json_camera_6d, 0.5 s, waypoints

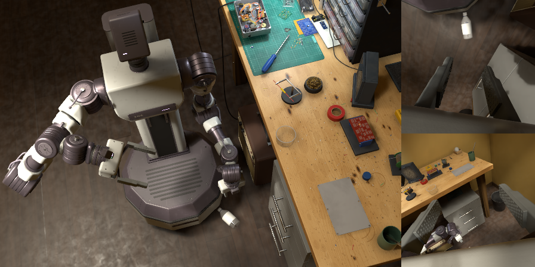R -162 106 1470, 96 25 10, -18 87 -47, 104. L 142 268 2168, 7 47 88, 93 -36 12, 50. Camera 2459, -8 -50 -86
{"right": {"position": [-0.162, 0.106, 1.470], "rotation": [0.208, -0.433, -0.877, -0.177, 0.865, -0.469], "gripper": 0.104}, "left": {"position": [0.142, 0.268, 2.168], "rotation": [-0.370, -0.810, 0.456, 0.927, -0.356, 0.120], "gripper": 0.050}}

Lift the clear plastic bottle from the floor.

{"right": {"position": [-0.152, 0.169, 1.580], "rotation": [0.208, -0.433, -0.877, -0.177, 0.865, -0.470], "gripper": 0.104}, "left": {"position": [0.152, 0.332, 2.279], "rotation": [-0.370, -0.810, 0.456, 0.927, -0.356, 0.120], "gripper": 0.050}}
